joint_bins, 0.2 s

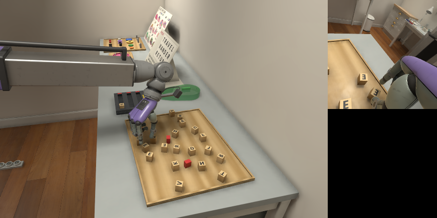R joints 16 82 314 -23 -112 155, 704 -275 883, 2 -15 -99, -99 -16 0, 14, tips 16 25 121, 15 71 123, 7 36 87, -9 32 78, -19 32 70. Torso joints 696. Base. Camera 410 -815 1385, 48 70 -53, 83 -56 1

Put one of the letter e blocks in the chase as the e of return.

128 128 127 128 128 128 39 128 128 128 128 128 128 128 128 128 128 128 128 128 128 128 128 128 128 128
